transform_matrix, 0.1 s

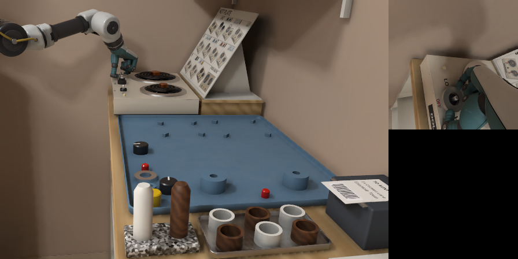R 662 -135 60, 0 1 -100, 95 32 0, 24, tips 16 20 107, 17 73 107, 6 45 62, -10 42 56, -22 41 51. Base. Camera -162 -1368 369, 67 68 -32, 73 -69 6
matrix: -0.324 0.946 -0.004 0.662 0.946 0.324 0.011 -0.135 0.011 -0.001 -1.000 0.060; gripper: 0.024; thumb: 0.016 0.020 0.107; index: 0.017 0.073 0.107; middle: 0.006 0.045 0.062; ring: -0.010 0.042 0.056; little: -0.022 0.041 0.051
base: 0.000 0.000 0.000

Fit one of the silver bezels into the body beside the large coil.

matrix: -0.324 0.946 -0.004 0.661 0.946 0.324 0.010 -0.134 0.011 -0.001 -1.000 0.059; gripper: 0.009; thumb: 0.017 0.026 0.105; index: 0.017 0.068 0.106; little: -0.021 0.041 0.051
